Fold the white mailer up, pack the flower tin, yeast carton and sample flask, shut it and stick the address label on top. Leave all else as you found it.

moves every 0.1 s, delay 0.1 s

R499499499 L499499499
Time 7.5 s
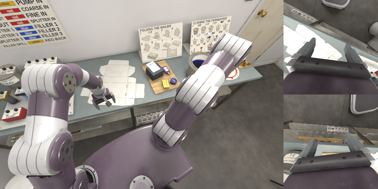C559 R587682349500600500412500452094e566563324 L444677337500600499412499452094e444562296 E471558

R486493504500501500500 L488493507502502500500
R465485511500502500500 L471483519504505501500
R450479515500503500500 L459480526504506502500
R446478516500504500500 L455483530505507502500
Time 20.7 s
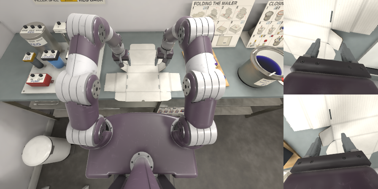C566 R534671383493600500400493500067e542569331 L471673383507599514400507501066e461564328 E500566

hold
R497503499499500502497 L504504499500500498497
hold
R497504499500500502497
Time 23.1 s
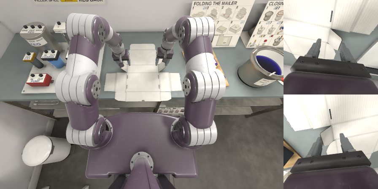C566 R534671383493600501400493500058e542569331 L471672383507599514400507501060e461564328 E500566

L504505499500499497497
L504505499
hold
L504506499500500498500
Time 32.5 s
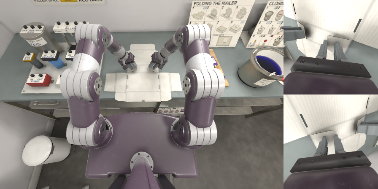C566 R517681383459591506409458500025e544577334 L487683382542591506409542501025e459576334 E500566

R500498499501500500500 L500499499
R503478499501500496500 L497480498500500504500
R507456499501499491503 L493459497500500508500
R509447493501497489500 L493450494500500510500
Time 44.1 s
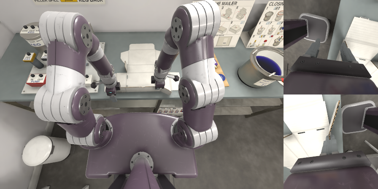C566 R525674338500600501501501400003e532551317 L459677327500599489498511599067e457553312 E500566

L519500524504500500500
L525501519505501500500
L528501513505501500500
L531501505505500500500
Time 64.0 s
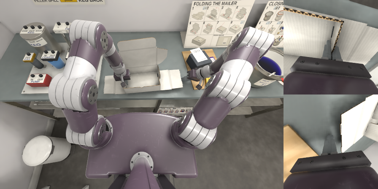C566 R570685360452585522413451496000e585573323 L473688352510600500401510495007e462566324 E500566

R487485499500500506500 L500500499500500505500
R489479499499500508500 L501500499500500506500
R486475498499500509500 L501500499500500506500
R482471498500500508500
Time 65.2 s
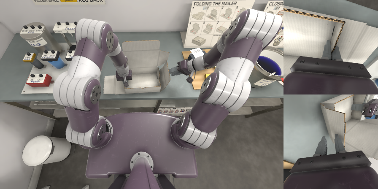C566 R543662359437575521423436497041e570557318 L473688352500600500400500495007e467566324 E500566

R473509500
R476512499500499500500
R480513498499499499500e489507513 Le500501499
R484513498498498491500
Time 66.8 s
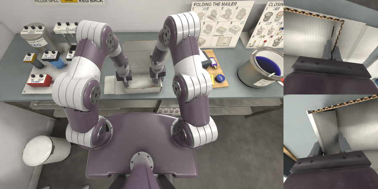C566 R528684358514599500401514495048e529564328 L474688352500600500400500495007e467567324 E500566

R508499500500500499490
R508497500501500500490
R506496500501500500490
R503496500500500499490
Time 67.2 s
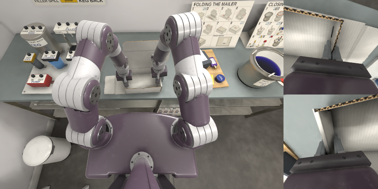C566 R531684358515599501401515495019e530565329 L474688352500600500400500495007e467567324 E500566

R502495500500500499491
R501495500
hold
hold
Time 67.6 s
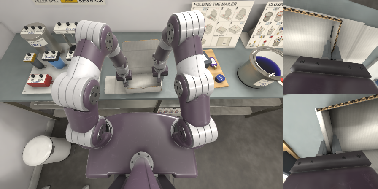C566 R531682358513599500401513495016e532563328 L474688353502600500400502495007e466567324 E500566

hold
hold
R502503499500501494506
R503506499500501491500
R503507499500500488506
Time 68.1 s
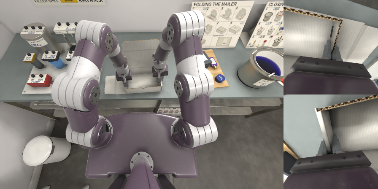C566 R532683358514599500401514495017e531564328 L474688353501600500400501495007e466567324 E500566

R503506499500500487506
R502504499500500489506 L500500499
R501502499500500493521
R501502499
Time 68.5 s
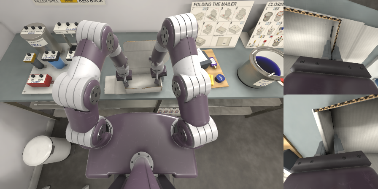C566 R532684358523597501403523495024e528566329 L473688353500600500400500495007e467567324 E500566

hold
hold
hold
hold
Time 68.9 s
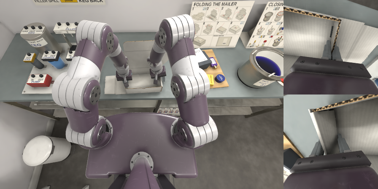C566 R533685358527596501404527495044e527567329 L474688352500600500400500495007e467567324 E500566

R501500499
hold
hold
R498496498500500505489
R495492498499500510470
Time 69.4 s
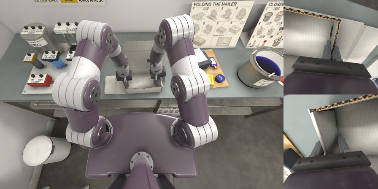C566 R533685358527596501404527495044e526567329 L474688353500600500400500495007e467567324 E500566

R498493500500500509500
R503496500500501504500
R503496500
R501495500500500498491
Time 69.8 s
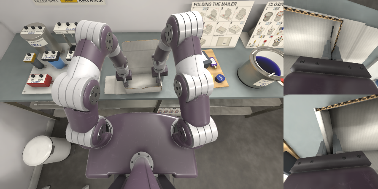C566 R532683358514599500401514495017e531564328 L474688353502600500400502495007e466567324 E500566

R500494499
R501496499
hold
R501498500
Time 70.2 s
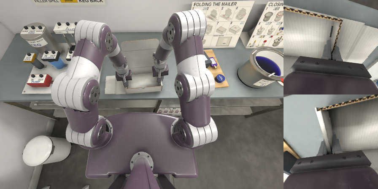C566 R532681358513599500401513495015e532562327 L474688353503600500400503495007e466567324 E500566

hold
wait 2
R502503499500500494506
R503506499500500491500
R503507499501500488500
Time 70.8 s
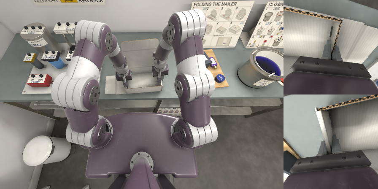C566 R532681358514599500401514495015e532563328 L474688353503600500400503495007e466567324 E500566

R503505499501500487506
R502503499500500489506
R501501499500500492522
hold
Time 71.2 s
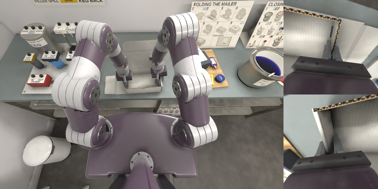C566 R532684358522598501403522495023e528565329 L474688353501600500400501495007e466567324 E500566

hold
hold
hold
R498496499500500505496
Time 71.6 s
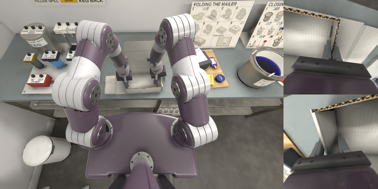C566 R533684358527596501404527495044e527566329 L474688352500600500400500495007e467567324 E500566

R496492499499500511500
R498491499499500509496
R502493500500501504500
R502496500500501501496
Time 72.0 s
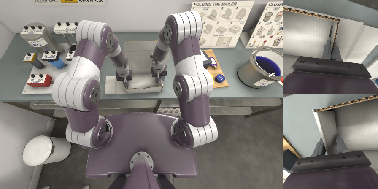C566 R531681358517599500402517495036e530563327 L474688352500600500400500495007e467567324 E500566

hold
R500499499500500500496
hold
R501499499500500500496
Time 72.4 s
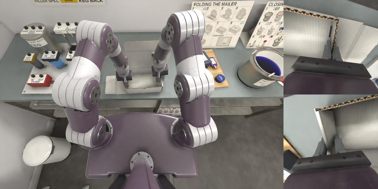C566 R532681358516599500401516495029e531562327 L474688352500600500400500495007e467567324 E500566

hold
R500499500501500500496
hold
R500499499500500500496
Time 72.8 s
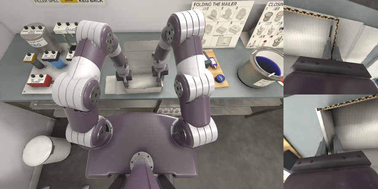C566 R532681358516599500401516495022e531562327 L474688352500600500400500495007e467567324 E500566

hold
R500499499500500500496
hold
R500500499500500499496
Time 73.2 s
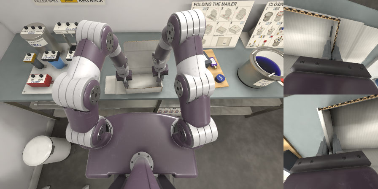C566 R532680358515599500401515495017e531562327 L474688352500600500400500495007e467567324 E500566

hold
R500502499500500497500
R501504500501500494500
R501506499501500492500
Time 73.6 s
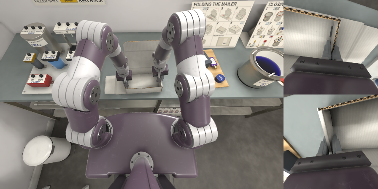C566 R532681358515599500401515495017e531562327 L473688353500600500400500495007e467567324 E500566

R502508499500500492500
R502510499500500492506
R502511499500500492500
R502512499500500494506
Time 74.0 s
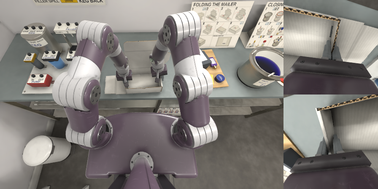C566 R532681359522597502403522495021e529564328 L474689353500600500400500495007e467567325 E500566

R502511499499500496506
R501510499499500497506
R501508499
R501507499500500497506
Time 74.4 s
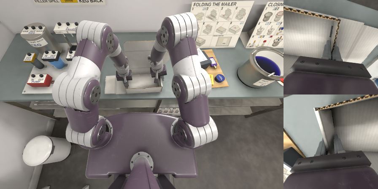C566 R533682359525597501403525495024e528565329 L473688353500600500400500495007e467567325 E500566

hold
hold
R500501499499500500510
R500495498499500502500
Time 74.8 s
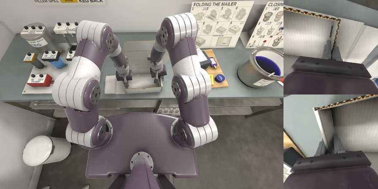C566 R533682359526597502404526495024e527565329 L473688353500600500400500495007e467567324 E500566

R499486499500501507490
R498483498499501511483
R498483499499500513500
R497484500500500512500
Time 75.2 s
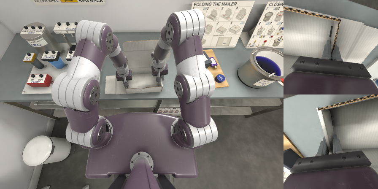C566 R532679358515599500401515495018e532561326 L474688352502600500400502495007e466567324 E500566

R498489500500500508500
hold
hold
R500499499500500500482
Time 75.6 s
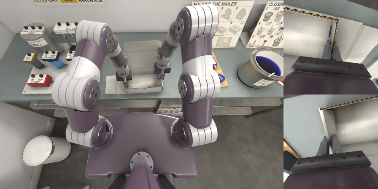C566 R531674358503600500400503495018e536557324 L474688352501600500400501495007e467567324 E500566

hold
hold
R501499499500500499500
R501500499500500498500
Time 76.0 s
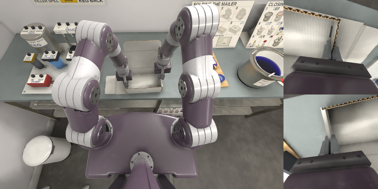C566 R531674358503600500400503495008e536557324 L474688352501600500400501495007e466567324 E500566

R500502499500500493500
R500504499501500488500
R500503499501500484500
R500502500501500483500
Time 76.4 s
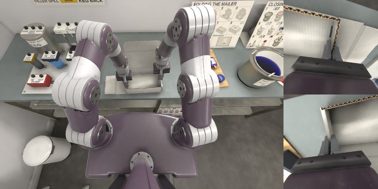C566 R531675358510600500401510495010e533558324 L473688352500600500400500495007e466567324 E500566

R501502500501499483500
R502501500501499484500
R501502499500500489500
R501502499
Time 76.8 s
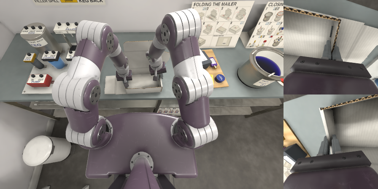C566 R531675358530595501405530495015e526561325 L474688353500600500400500495007e467567324 E500566

hold
R501502499500500497500
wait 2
R501503499500500492500
R501504499501500488500
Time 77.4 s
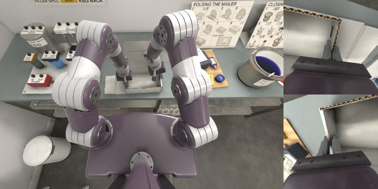C566 R531675358533594501406533495015e525561325 L473688353500600500400500495007e467567324 E500566

R501505499501500487500
R501506499500500488500
R501506499500500492500
hold
